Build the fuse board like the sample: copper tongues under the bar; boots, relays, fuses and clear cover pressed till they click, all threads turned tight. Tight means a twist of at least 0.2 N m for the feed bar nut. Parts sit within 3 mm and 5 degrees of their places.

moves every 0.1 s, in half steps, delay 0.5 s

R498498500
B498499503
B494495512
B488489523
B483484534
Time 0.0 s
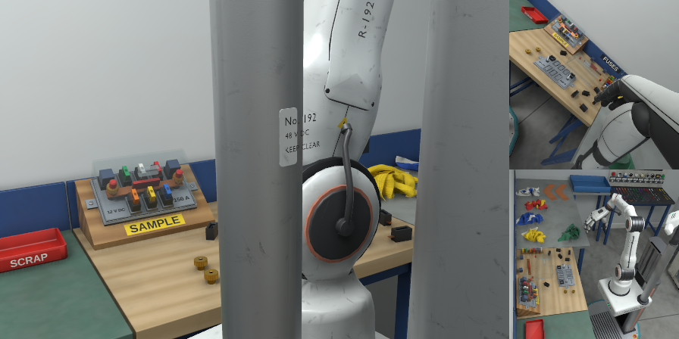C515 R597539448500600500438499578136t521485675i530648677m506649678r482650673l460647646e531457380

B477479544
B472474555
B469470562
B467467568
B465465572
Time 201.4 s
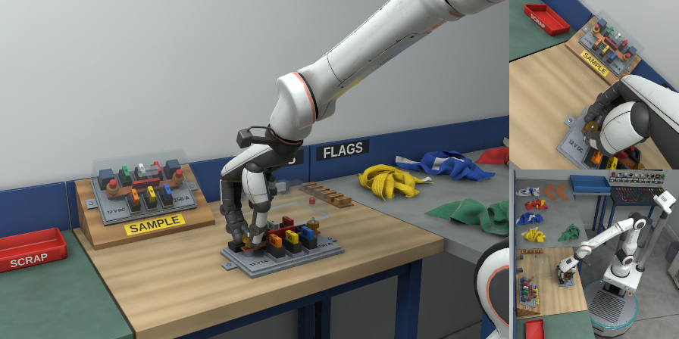C515 R494590467501600495438505578015t520547677i533582678m508586678r485561579l469560572e576478376

Rt500499500i500502500m500501500
Rt500498500i500502500m500502500
Rt500498500i500503500m500503500
Rt500495500i500507500m500506500r500499502l500499502
Rt501491500i500513500m500510500
Ri500510500m500507500r500497508l501497507
Rt501496500r500498506l502496506
Rr501496506l501498507
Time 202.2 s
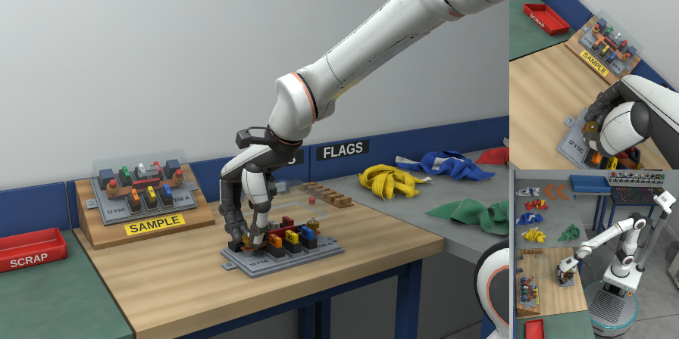C515 R494590467501600495438505578020t520545677i534584678m508588678r485561579l469560572e576478376

Rr501498505l501499506
Rl500501504
Rm501500500r500500503l501500503
Rr499501502
R500498502502498500500r499501502
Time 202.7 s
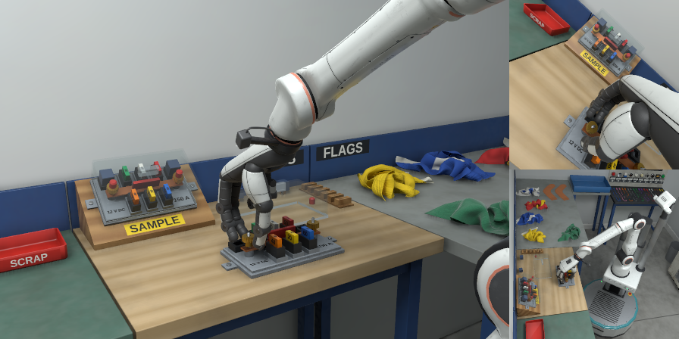C515 R494590467501600495438505578039t521536677i534596678m508597678r486558587l469555579e576478376

R499496504504494501500
R499496504505492503500r500501501
R499498504505494503500
R493498509
R487498510
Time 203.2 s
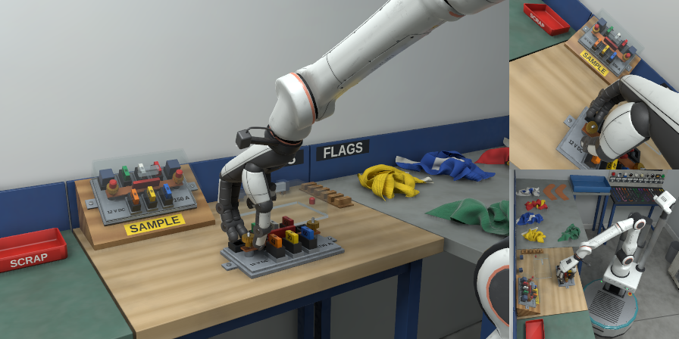C515 R494590467501600495438505578039t521536677i534596678m509597678r486556592l470555585e576478376

R477500510
R471500506t501503499
R471498506502500502500
R475498510t502512498
R484498517t500514498
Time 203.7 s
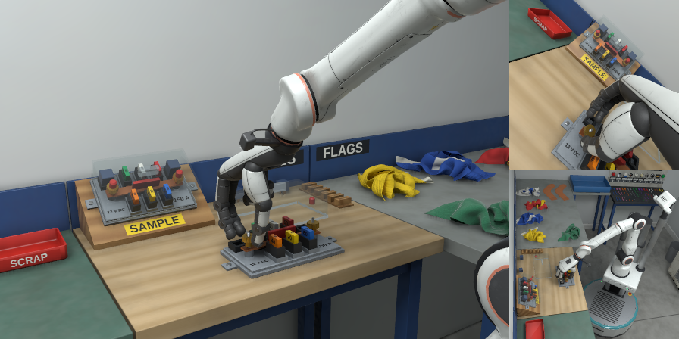C515 R492590469500600499434501575040t521535677i534596678m509597678r486557594l470555585e576478376

R493498521t498515498
R504498524t495512498
R511500523t493507498
R519498521t489504499
R524498513t490497500
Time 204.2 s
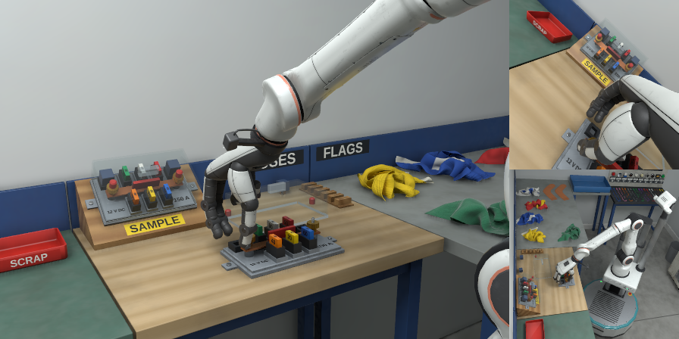C515 R486590471500600499434501576046t525530677i534596678m509597678r486557594l470555585e572479380

R524502500t494493501
R521502493t497491502
R514500486t500490502
R507502479t502489502
R498502476t504489502
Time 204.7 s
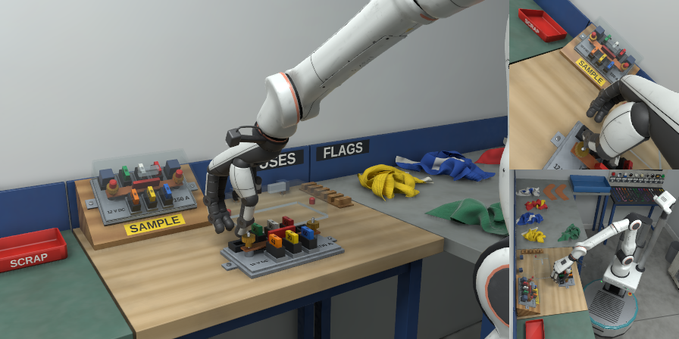C515 R488590477499600499434500576028t521547674i534597678m509597678r486557594l470555585e571479383

R492502473t508489503
R482500476t512493502
R475498484t515500501
R475498496t513507500
R477498506500500500500t508511499
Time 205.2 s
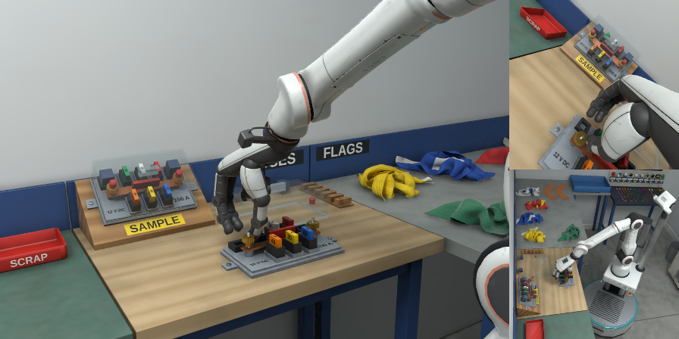C515 R491590474499600500434500575037t511538675i534597678m509597678r486557594l470555585e573479380

R484500515t503512499
R493498519t499510499
R503498522t496508499
R511498521t493504499
R519500517t490501500
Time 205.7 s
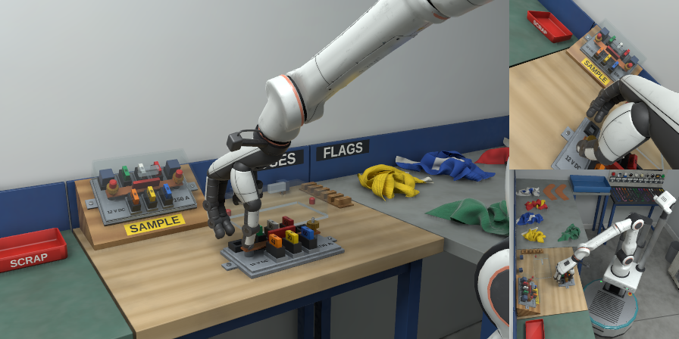C515 R486590471500600499434501575046t528529678i534597678m509597678r486557594l470555585e572479380

R524502511t489497500
R526502500t490493501
R523504490t492489502
R518502483t496486502
R511502478t499485503
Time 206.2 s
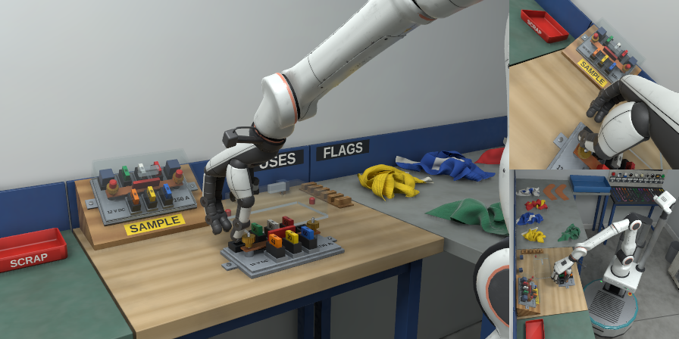C515 R486590476500600499434500575031t529544675i534597678m509597678r486557594l470555585e570479383

R500504476t504486502
R490502475t507490502
R483500478t510495501
R478500485t512502501
R475500496t511507500
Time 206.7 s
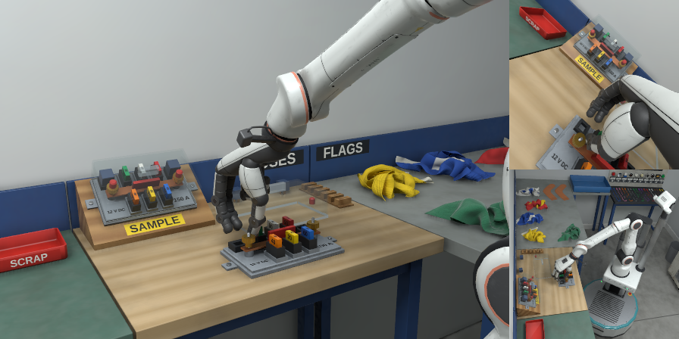C515 R491590476499600499434500575033t514542675i534597678m509597678r486557594l470555585e572479381

R477498506t508511499
R484498515t503514499
R493498519t499513498
R503498520t496510499
R511498521t493507499
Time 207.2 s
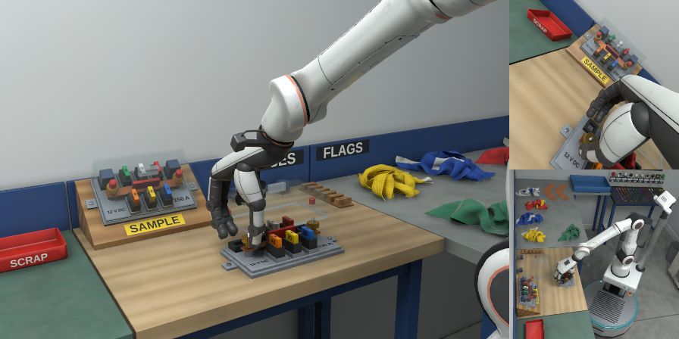C515 R488590471500600499434501575052t521523678i534597678m509597678r486557594l470555585e573479379

R519500517t490502500
R524500513t489498500
R527502502t490493501
R523502492t493489501
R516502483t496487502
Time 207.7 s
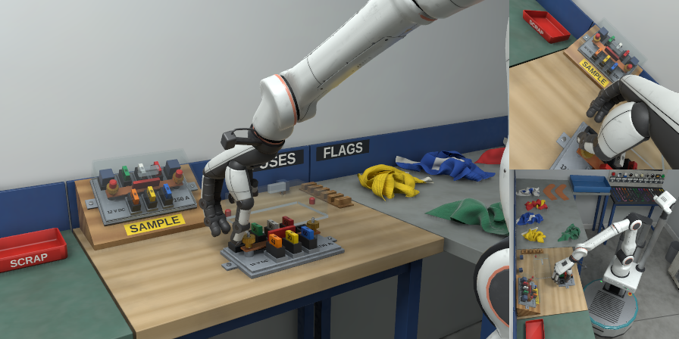C515 R485590474500600499434501575034t531541676i534597678m509597678r486557594l470555585e570479383

R509502478t499486502
R500504474t503487503
R492502475t506489502
R483500478t511494502
R476500485t513501501
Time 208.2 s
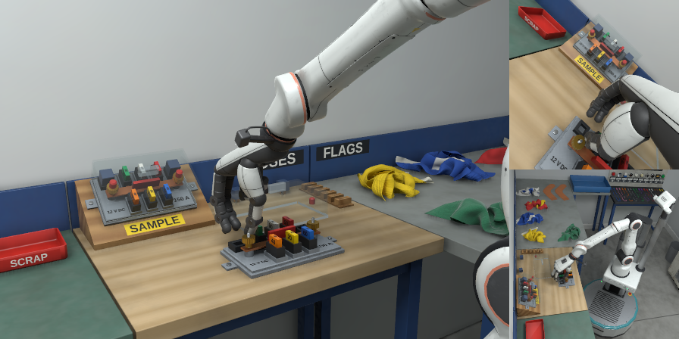C515 R491590477499600499434500575030t516545674i534597678m509597678r486557594l470555585e572479382

R475500496t512507500
R479498505t508512499
R486498512t503514498
R493498517t499513498
R501498522t496510499
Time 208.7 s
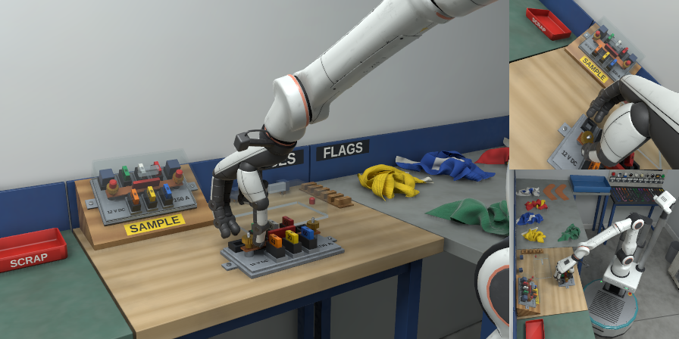C515 R490590471500600499434500575052t516523678i534597678m509597678r486557594l470555585e574479379

R511500521t494505499
R519500519t490504500
R524500515t487499500
R525500502t489493501
R523502492t492490502
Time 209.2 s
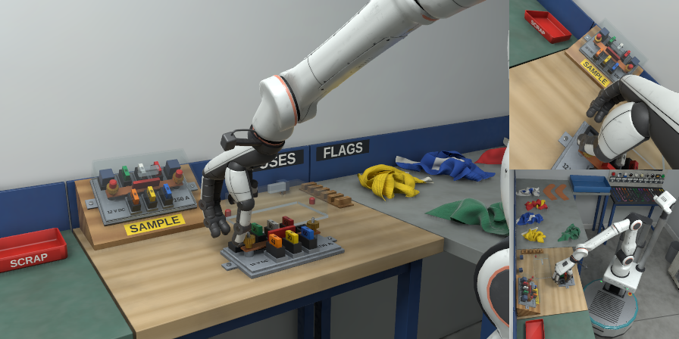C515 R485590474500600499434501575038t531537676i534597678m509597678r486557594l470555585e570479383

R516502483t496488502
R511502478t499487502
Rt503487502
Rt506489502
Rt509493502
